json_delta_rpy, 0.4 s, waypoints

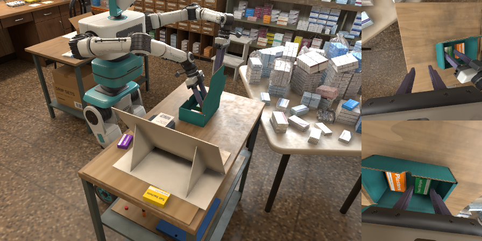R 548 93 45, 45 4 -89, -7 100 0, 57. L 522 293 171, 1 -21 -98, 5 -98 21, 45. Base. Camera 1050 -1058 811, -40 71 -58, 86 51 3

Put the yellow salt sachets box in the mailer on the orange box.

{"right": {"position": {"x": -1.0, "y": -29.0, "z": 97.7}, "rotation": {"roll": -0.1, "pitch": 0.4, "yaw": -0.5}, "grip": 0.47}, "left": {"position": {"x": -0.1, "y": -0.2, "z": 0.4}}, "base": {"forward": 0.0, "left": 0.1, "turn_left": 0.0}}
